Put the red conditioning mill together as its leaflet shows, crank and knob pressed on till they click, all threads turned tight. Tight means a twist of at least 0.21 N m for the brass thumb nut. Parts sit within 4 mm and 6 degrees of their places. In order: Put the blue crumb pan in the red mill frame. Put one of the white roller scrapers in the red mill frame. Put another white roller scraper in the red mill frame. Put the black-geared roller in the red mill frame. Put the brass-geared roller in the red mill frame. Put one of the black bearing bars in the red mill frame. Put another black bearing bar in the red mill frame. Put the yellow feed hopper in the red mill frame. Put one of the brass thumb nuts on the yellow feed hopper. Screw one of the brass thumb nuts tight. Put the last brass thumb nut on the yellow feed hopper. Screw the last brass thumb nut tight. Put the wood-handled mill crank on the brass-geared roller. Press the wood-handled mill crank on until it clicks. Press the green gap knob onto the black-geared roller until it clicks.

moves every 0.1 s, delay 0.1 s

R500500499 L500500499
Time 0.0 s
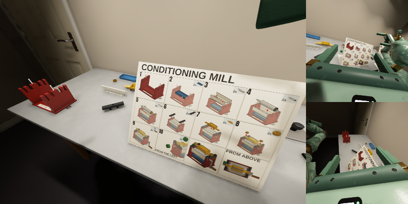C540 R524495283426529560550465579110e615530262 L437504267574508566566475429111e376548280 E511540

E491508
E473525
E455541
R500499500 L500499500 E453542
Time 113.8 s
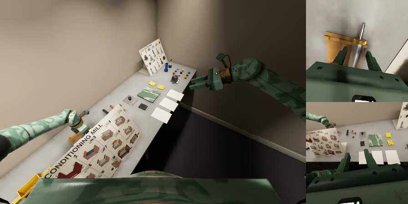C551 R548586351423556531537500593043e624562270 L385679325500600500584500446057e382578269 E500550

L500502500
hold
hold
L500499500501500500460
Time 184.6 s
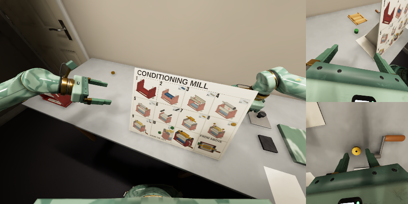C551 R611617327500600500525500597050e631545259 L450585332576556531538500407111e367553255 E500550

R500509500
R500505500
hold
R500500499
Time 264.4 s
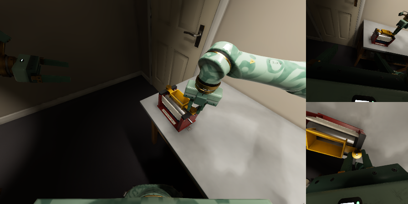C550 R542590312500600499579500439027e610544288 L416562341578544545550499413111e363545244 E500550

R501499501501557499500
R502499501501557499500
R502499501501557499500
R502499501501553499500
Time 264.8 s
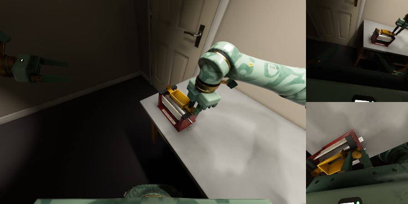C551 R542590312500600500509500400027e609549288 L416562341578544545550499413111e363545244 E500550

R501499500500534500500
R501499500500514500500
hold
hold
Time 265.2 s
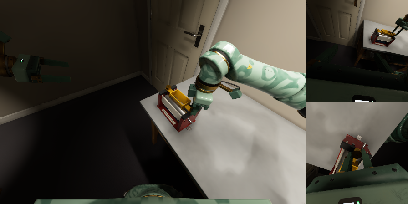C551 R542590313500600500469500405028e608551288 L416562341578544545550499413111e363545244 E500550

R500499500500512500500
R500499500500522500500
R500499500501518500500
hold
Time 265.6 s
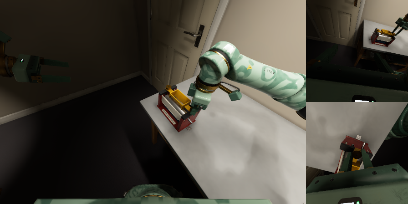C551 R542590313500600500452500412028e608553288 L416562341578544545550499413111e363545244 E500550

hold
hold
R500500500500500500512
hold
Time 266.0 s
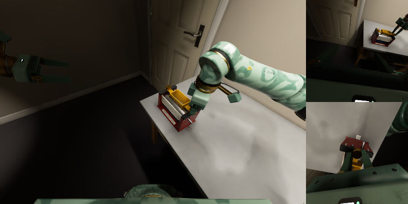C551 R542590313500600501450501414033e608553288 L416562341578544545550499413111e363545244 E500550

hold
hold
R500496500 L503501499
R500490500 L507504498500501501500
R501479500 L516510496499502502500
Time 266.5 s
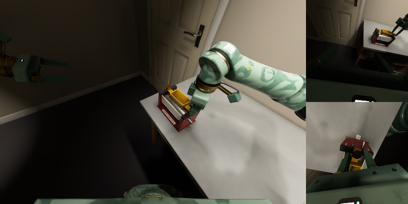C551 R542589313500600500450500414040e608552288 L416563340578544544550499413111e363545244 E500550

R501467499 L526516494499503503500
R500454499 L536522492498504503500
R500443500 L544527490498505504500
R500436500 L547530490498505505500
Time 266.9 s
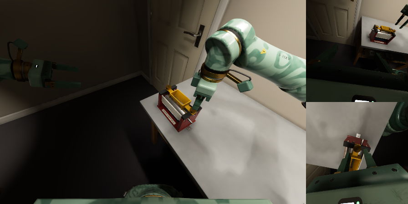C551 R542574313500600501450501414040e607540290 L428570338578548540545499411111e364548247 E500550

R500434499e494447499 L548530489498506505500
R499437499e493448496 L544527490498505504500
R499445499e494452493 L535522492498504504500
R500461500e496465491 L522515495
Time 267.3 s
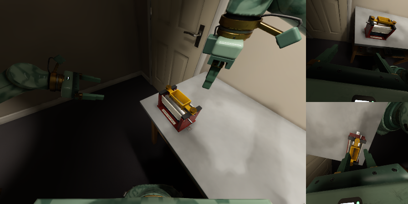C551 R542547313500600501450501414040e604519289 L448583334577554532539500408111e367553255 E500550

R500482500 L510506497500501501500
R500496500
hold
hold
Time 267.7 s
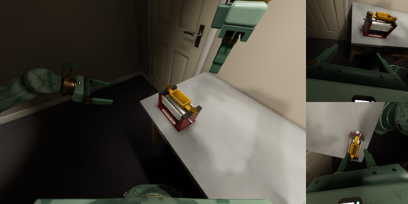C551 R542540313500600500450501414040e603514287 L452585332577556531537500407111e368554256 E500550

hold
hold
L499499500
hold
hold
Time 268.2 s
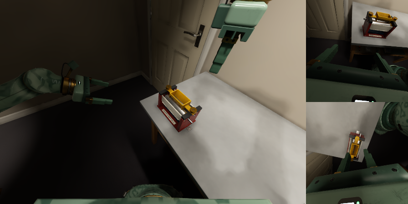C551 R542540313500600500450501414040e603514287 L451585333577556531537500407111e368554256 E500550

hold
B498499500
B492496498
B483492495
L501498497 B473487492
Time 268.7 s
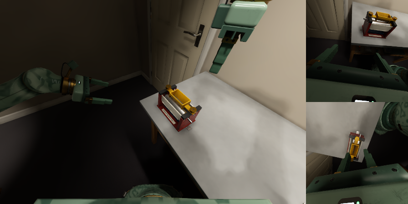C551 R542540313501600500450500414040e605514285 L451585332577556531537500407111e369554254 E500550

B465483489
B458479487
B451476486
B446474485
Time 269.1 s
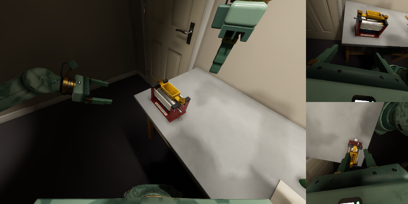C551 R542540313500600500450501414040e605514284 L451585332577556531537500407111e369554253 E500550

R501499497 B443473483
B441471483
L500500500 B440471483
B441472483
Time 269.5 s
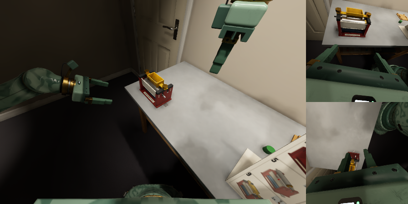C551 R542540313500600500450501414040e606514283 L451585332577556531537500407111e369554253 E500550

B445473484
B449475485
B455478487
B462482489
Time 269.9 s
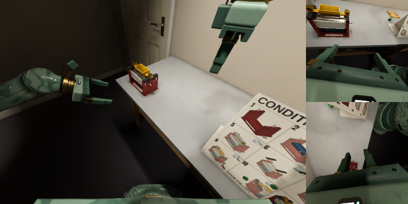C550 R542540313500600501450501414040e605514285 L451585333577556531537500407111e369554254 E500550

B470486491
B479490493
B489494497
B495496499
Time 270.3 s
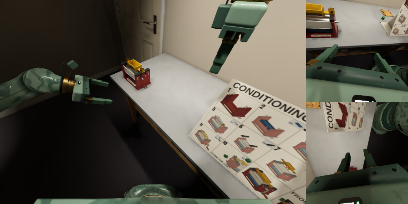C550 R542540313500600501450501414040e604514288 L451585333577556531537500407111e367554256 E500550

B495494498
B492489496
B487483494
B482477492
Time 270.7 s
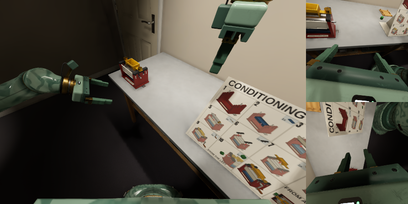C551 R542540313501600500450501414040e605514286 L451585333577556531537500407111e369554255 E500550

B478472490
B474467489
B470463488
B467460486
